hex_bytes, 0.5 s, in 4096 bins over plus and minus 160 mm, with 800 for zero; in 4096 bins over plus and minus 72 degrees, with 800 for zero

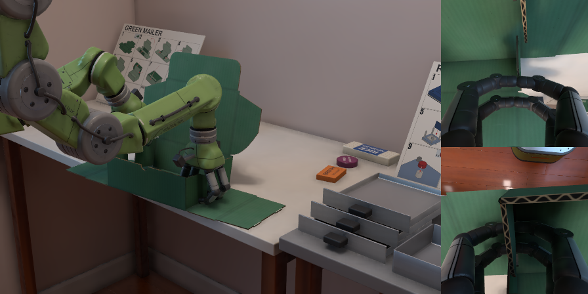R -42 595 1336, 0 100 0, -78 0 63, 0, tips 18 -8 129, 18 6 129, -18 6 129, -18 -5 129. L -184 508 1534, 39 83 41, -73 0 69, 0, tips 18 8 124, 18 -3 125, -18 -6 126, -18 6 126. Base. Camera 1373, 0 33 95, 100 1 0

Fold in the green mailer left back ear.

80A7F8821800800800FEE8008008008008008008008008008008008008078017EF800800800FFF8007CC7FB80080D8038008458018007CD7FA800800800
